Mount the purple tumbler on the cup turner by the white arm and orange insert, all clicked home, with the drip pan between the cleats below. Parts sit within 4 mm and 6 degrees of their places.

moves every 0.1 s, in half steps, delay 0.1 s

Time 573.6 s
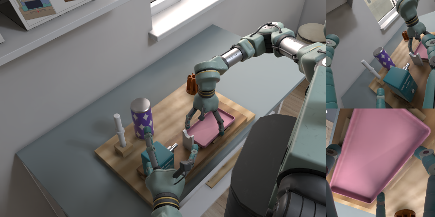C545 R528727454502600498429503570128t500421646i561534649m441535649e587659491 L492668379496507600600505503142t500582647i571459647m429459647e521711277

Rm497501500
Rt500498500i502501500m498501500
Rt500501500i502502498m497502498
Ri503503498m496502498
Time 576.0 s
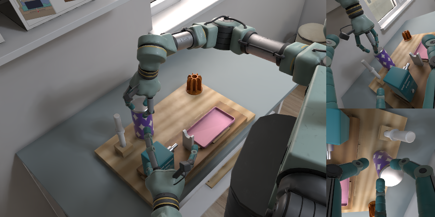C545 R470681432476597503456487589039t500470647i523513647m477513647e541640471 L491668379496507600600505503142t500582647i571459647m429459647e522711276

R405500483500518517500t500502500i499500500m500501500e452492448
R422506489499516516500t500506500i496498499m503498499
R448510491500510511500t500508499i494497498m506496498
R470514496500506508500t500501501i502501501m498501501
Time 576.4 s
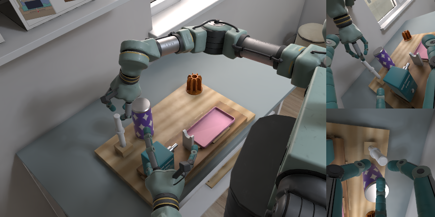C545 R454682430469595505467484593031t500473646i519511646m481511645e533637463 L491668379496507600600505503142t500582647i571459647m429459647e521711277

R490516499t500501500i501500500m499500500
R500518500t500499501i506503502m494503502
R503518500e499504499
R503518500
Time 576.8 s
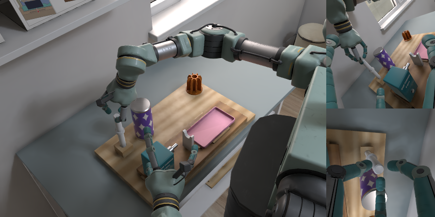C545 R451684429466594506469483593031t500475646i520511646m480511646e532639461 L491668379496507600600505503142t500582647i571459647m429459647e521711276

R503518500
R503516500
R503518500
R504516501
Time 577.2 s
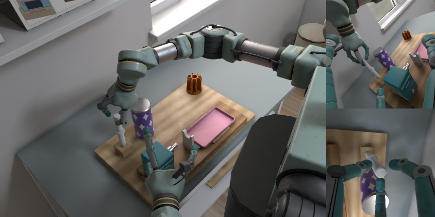C545 R451688429466594506469483593034t500475646i522512647m478512646e532640461 L491668379496507600600505503142t500582647i571459647m429459647e521711276

R504518501
R504516501
R503512500
R503506500
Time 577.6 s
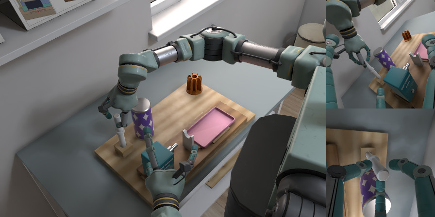C545 R451691429466594506469483593034t500475646i522512647m478512646e532642461 L491668379496507600600505503142t500582647i571459647m429459647e521711276

R503502500
R503500500
hold
hold
hold
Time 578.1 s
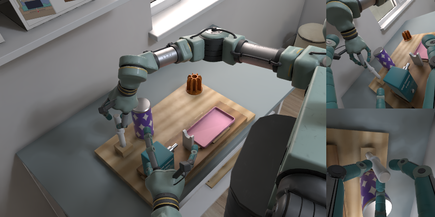C545 R451692429466594506469483593034t500475646i522512647m478512646e532643461 L491668379496507600600505503142t500582647i571459647m429459647e521711276

hold
hold
R504498501
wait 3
Rt500504500i496498500m503498500
Rm504498500
Rt500504500i495498500
Rt500504500i495497500m504498500
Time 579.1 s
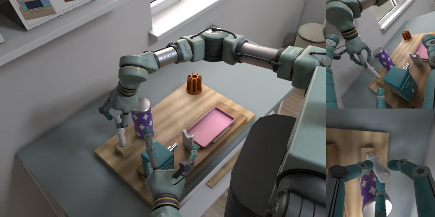C545 R451692430466594506469483593029t500478646i519511647m480511646e532643461 L491668379496507600600505503142t500582647i571459647m429459647e521711276

Rt500504500i496497500m504498500
R501496501t500504500i496497500m504498500
Rt500504500i495497500m504498500
Rt500502499i495498498m504498498
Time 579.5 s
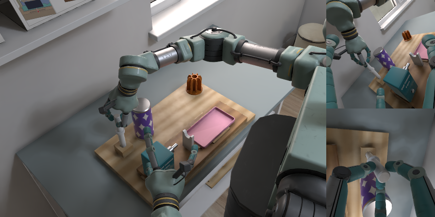C545 R451692430466594506469483593020t500482647i515509647m484509647e532643461 L491668379496507600600505503142t500582647i571459647m429459647e521711276

Rt500509496i487493493m512493494
Rt500515492i480489487m519489488
R503496500t500516491i479488486m521488487
R503486500
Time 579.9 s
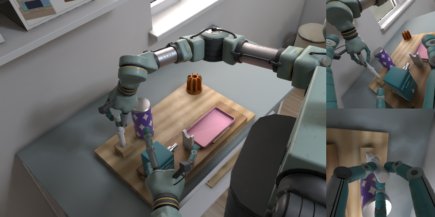C545 R451692430466594506469483593016t500484646i513507647m485508646e532643461 L491668379496507600600505503142t500582647i571459647m429459647e521711276

R503472500
R504446501499502501500
R507424501497504503500
R514412505492510506500
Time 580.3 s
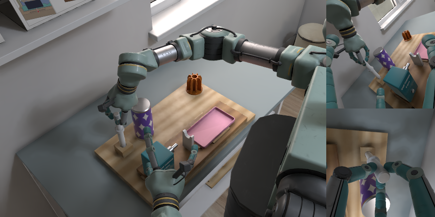C545 R451689430466594506469483593016t500484645i513507646m486509646e532641461 L491668379496507600600505503142t500582647i571459647m429459647e521711276

R521410510485516510500
R533420515475522515500
R540430519469526518500
R549442525466530518500
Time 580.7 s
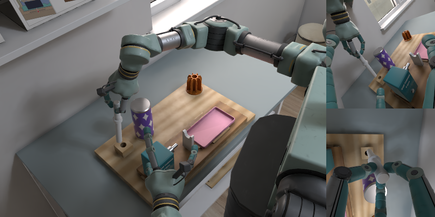C545 R453676431463593502476488596015t500484646i513507646m485508646e535634465 L491668379496507600600505503142t500582647i571459647m429459647e521711276

R554454527465530516500
R561466531463530512500
R567478534462528511500
R576490537461528509500
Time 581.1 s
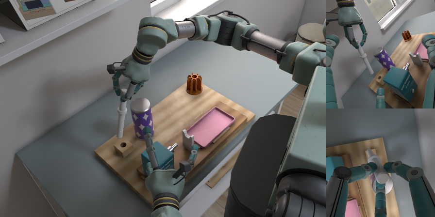C545 R461668434454588492492505600015t500484646i513507646m485508646e545638474 L492668379496507600600505503142t500582647i571459647m429459647e521711276

R580500538459526508500e590570548
R583508538458526506500
R586512538458524506500
R587516537458526506500
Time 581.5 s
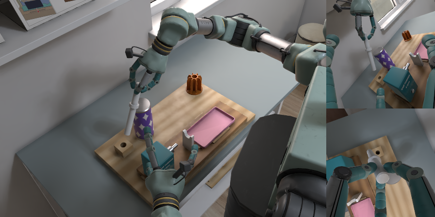C545 R472667440448583480506527596015t500484646i513507646m485508646e558647483 L492668379496507600600505503142t500582647i571459647m429459647e521711276

R588516532456524508500
R588518530456526508500i481489488m520487487
R590520525458524506500
R589524522458524506500
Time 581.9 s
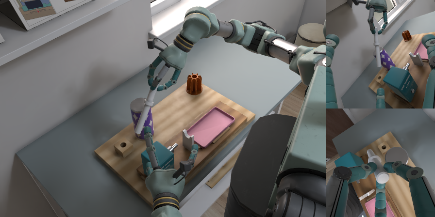C545 R486670445441575469518549585015t500484646i513507646m485508646e577659488 L492668379496507600600505503142t500582647i571459647m429459647e521711276

R591526518458524506500
R591528515458526506500
R589528511458526506500e637552479
R588532510456524505500e634548471
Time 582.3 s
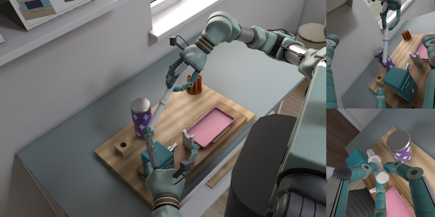C545 R499674449434564461526568568015t500484646i513507646m485508646e598668489 L492668379496507600600505503142t500582647i571459647m429459647e521711276

R585536507456522505500
R579542507455520504500
R575546506455518504500
R568550507453514502500
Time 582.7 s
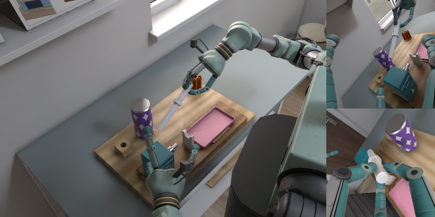C545 R513679451427553456532583546015t500484646i513507646m485508646e620675484 L492668379496507600600505503142t500582647i571459647m429459647e521711277

R564556506453512499500
R557560508453508499500
R554564505452506498500
R550568503450506499500e543558427
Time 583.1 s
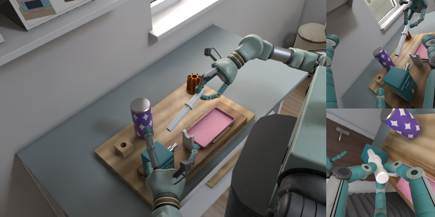C545 R523687452424540450534592521015t500484646i513507646m485508646e635682474 L492668379496507600600505503142t500582647i571459647m429459647e521711277

R547568501450504499500e534558427
R544564498453504499500
R540556496460504498500
R531542494470502499500
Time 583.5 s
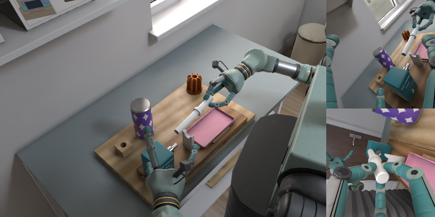C545 R530698453422526443535594495015t500484646i513507646m485508646e642691463 L492668379496507600600505503142t500582647i571459647m429459647e521711277

R521528495479502499500
R511514497
R506506497
hold
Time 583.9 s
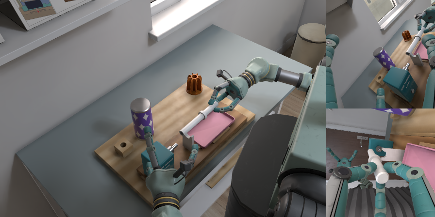C545 R534703452422518441535592482015t500484646i513507646m485508646e644695457 L492668379496507600600505503142t500582647i571459647m429459647e521711277

Rm519486486
hold
hold
hold
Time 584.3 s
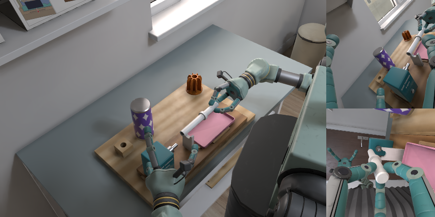C545 R534704452422518441535592481015t500484646i513507646m485508646e644695457 L492668379496507600600505503142t500582647i571459647m429459647e521711277

hold
R499496496i482490489m519487487
hold
hold
R500498497
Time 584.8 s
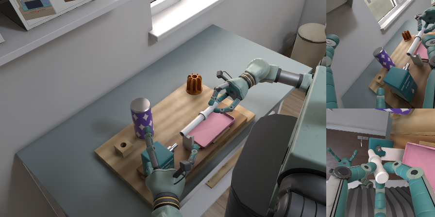C545 R534704452422518441535592481015t500483646i513507646m485507645e644695457 L492668379496507600600505503142t500582647i571459647m429459647e521711277

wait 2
R500502497
R501506496
R500516494501502499500
R498526493504504499500
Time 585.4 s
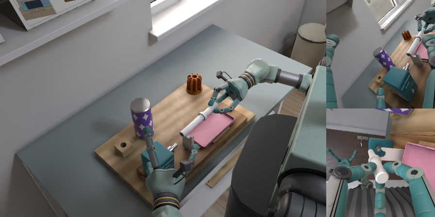C545 R534704452422518441535592481015t500483646i513507646m485507645e644695457 L492668379496507600600505503142t500582647i571459647m429459647e521711277

R497534492504506499500
R496536490
R494532489
R491524486501502499500
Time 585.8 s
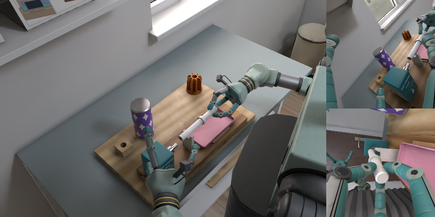C545 R533709451420520443536592482015t500483646i513507646m485507645e644697455 L492668379496507600600505503142t500582647i571459647m429459647e521711277

R484514482
R480506478
R480500478
R484498479
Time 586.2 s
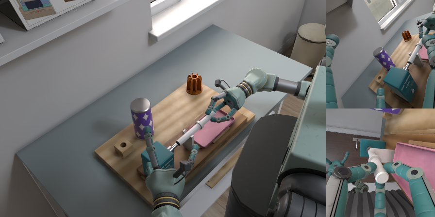C545 R531713449420520444536591482015t500483646i513507646m485507645e643699454 L492668379496507600600505503142t500582647i571459647m429459647e521711277

hold
hold
hold
hold
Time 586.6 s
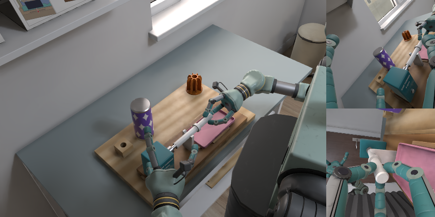C545 R529713446420521444536591482015t500483646i513507646m485507646e641700453 L492668379496507600600505503142t500582647i571459647m429459647e521711277

R486496483t499520489i478487485m523485483
R470496468t499529481i467481472m534479470
R457496455t499532477i464479466m537477464
R455496454t499532477
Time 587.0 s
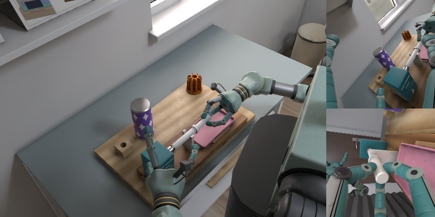C545 R526713444420520444536591482014t500484645i512506645m486507645e640700453 L492668379496507600600505503142t500582647i571459647m429459647e521711277

R467496462t499531478
R474498467i463479464m537478466
R484498476
R491498483
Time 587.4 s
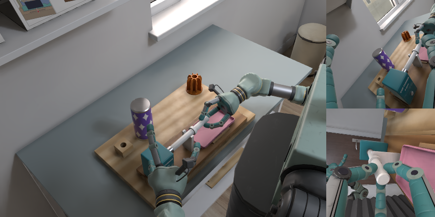C545 R525713443420521444536592482014t500486644i512507645m486509644e638702453 L493667381497508600600506503142t500582647i571459647m429459647e521711277

R494498486
hold
hold
hold
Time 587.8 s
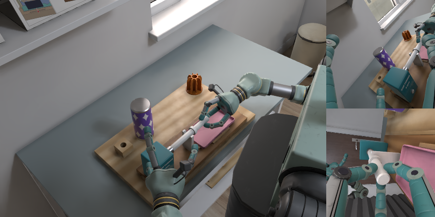C545 R525713443420521444536591482014t500486644i512507645m486509644e638701453 L492668379496507600600505503142t500582647i571459647m429459647e521711276

R494498486t500523486i470482476m530482477
R498498493t500508496i488493494m512493494
R503498497t500499500i500500501m500500501
R509498503t500498500i501501500m499501500e503502494
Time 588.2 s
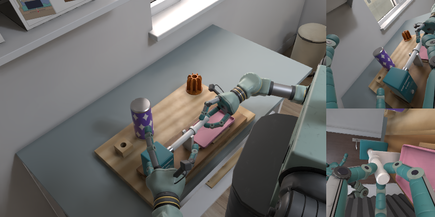C545 R525713443420521444536591482015t500484644i513508645m486509645e638701453 L492668379496507600600505503142t500582647i571459647m429459647e521711276

R516498510t500498500i502501500m498501500e508498497
R526498522t500497500i502502499m497502500
R539496540504500501500t500486501i514508500m488507501
R545490554510498501500t500476501i521512500m481511501
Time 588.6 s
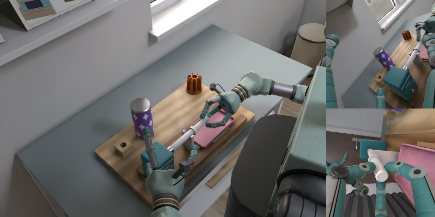C545 R527713445420521443536591482022t500481645i515509645m483511645e639701453 L491668379496507600600505503142t500582647i571459647m429459647e521711276

R536482560521498501500t500471501i526514501m476513501
R518472559533496501500t500472501i526514501m475514501
R499466550541494501500t500476500i523513500m477512500
R487462543545492499500t500485500i515509500
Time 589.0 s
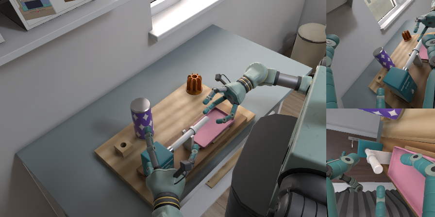C545 R532711454421526445536593493087t500447647i544525647m456526647e643695457 L492668379496507600600505503142t500582647i571459647m429459647e521711277

R477462533545490499500
R469462526547488498500m497502500
R462464516547486498500
R453466508545482496500
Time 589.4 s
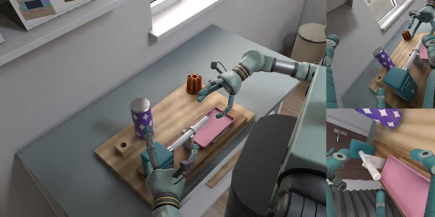C545 R528706460424540449536592519111t500436646i555532647m445532647e641688467 L492668379496507600600505503142t500582647i571459647m429459647e521711277

R446468498544480495500
R442470491542478494500
R439472488542476494500
R439472486542476494500
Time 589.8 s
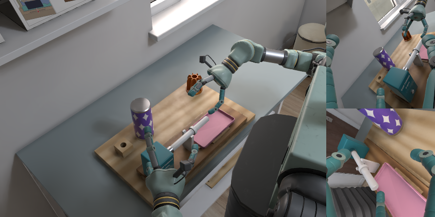C545 R520702460431554452534583544111t500436646i555532647m445532647e631681477 L492668379496507600600505503142t500582647i571459647m429459647e521711277

R437470484542476494500
R436470483542476491500
R436470483542476491500
R436470483542474491500
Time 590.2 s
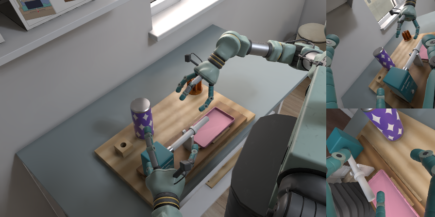C545 R510698458439567457530569566111t500436646i555532647m445532647e616676484 L492668379496507600600505503142t500582647i571459647m429459647e521711277

R436470483542474494500
R436470483542474494500
R436472480542476494500
R436472480544476492500
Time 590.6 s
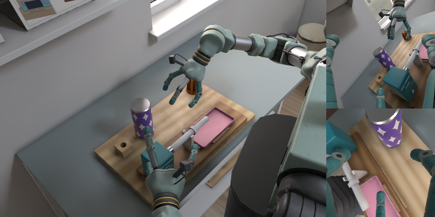C545 R500694456448578466522551583111t500436646i555532647m445532647e599671487 L492668379496507600600505503142t500582647i571459647m429459647e521711277

R436472480542476491500
R436472483542476491500
R436472483541476492500
R436472483542474494500
